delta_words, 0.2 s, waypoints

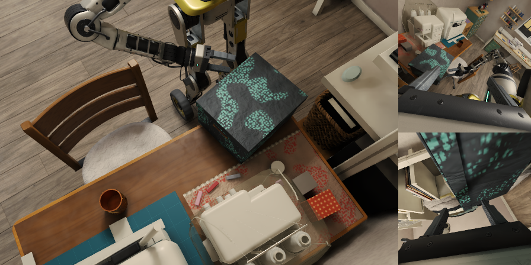R 105 908 604, 98 13 -11, -12 99 12, 78. L 248 522 754, -62 51 -60, -78 -29 55, 110. Camera 1063, 0 93 36, 100 0 0

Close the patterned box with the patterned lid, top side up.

R left 45 up 25 near 2 tipaway 0 open 12 L right 0
